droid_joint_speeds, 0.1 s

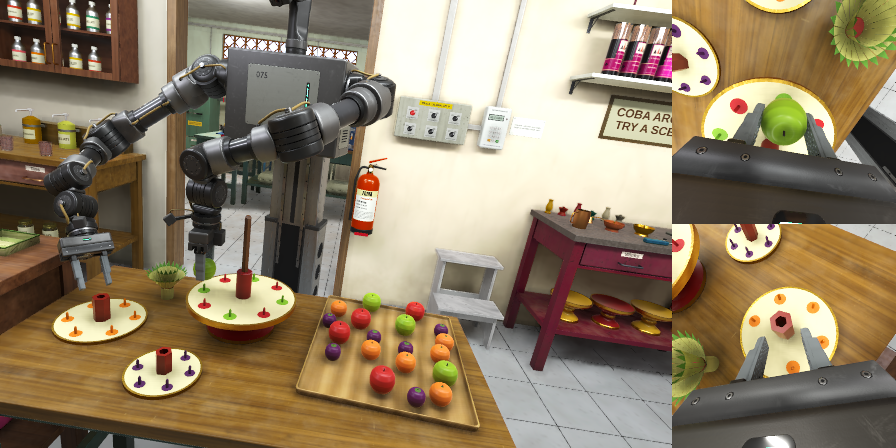R joints 26 49 -50 85 -43 -3 -144, 501 -298 90, 32 56 -77, 86 -50 0, 46. L joints 75 -11 -112 82 -69 -12 -73, 402 -58 141, 0 0 -100, -97 -24 0, 53. Torso joints 875. Base. Camera 1208 440 578, -94 -20 -29, -25 96 13

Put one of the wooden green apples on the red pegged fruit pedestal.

[-0.01, 0.01, 0.00, 0.00, 0.00, 0.01, 0.00, 0.58, -0.01, -0.01, 0.00, 0.00, 0.00, -0.01, 0.01, 0.61, -0.001, 0.000, 0.000, 0.00]
